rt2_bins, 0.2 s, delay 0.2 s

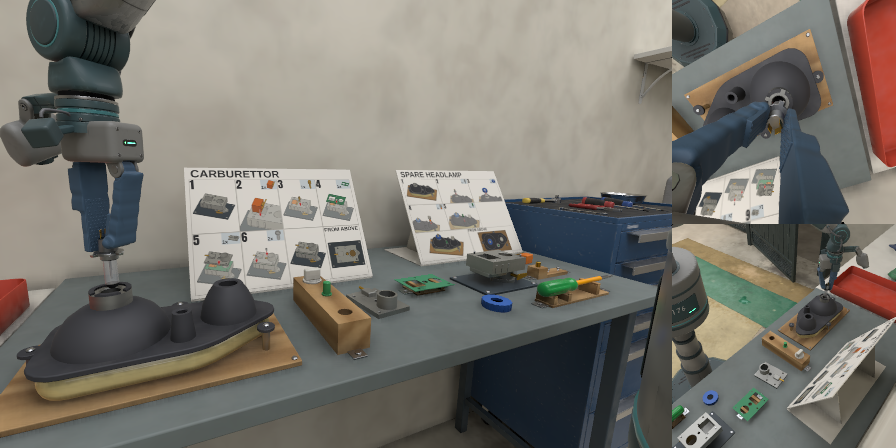R 496 550 178, -1 0 -100, 57 82 0, 20. Base. Camera -5 393 285, 93 -31 -18, -31 -95 2

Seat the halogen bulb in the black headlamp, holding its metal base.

0 128 128 114 128 128 128 210 128 128 128
